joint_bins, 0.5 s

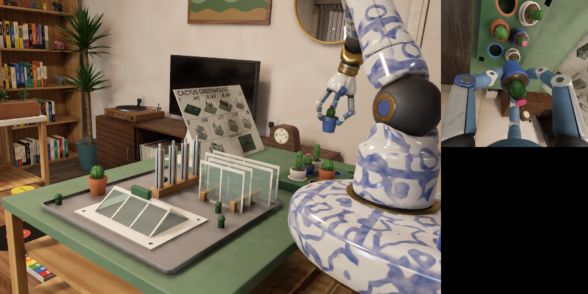R joints 33 34 -40 94 41 54 -80, 350 -451 218, 25 -9 -96, 95 -16 26, 44, tips 0 -31 146, 27 16 145, -25 14 145. Torso joints 589. Base. Camera -59 727 410, 56 -79 -25, -80 -59 6

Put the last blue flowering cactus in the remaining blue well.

161 161 156 132 157 96 89 52 128 128 128 128 128 128 128 128 128 128 128 128 128
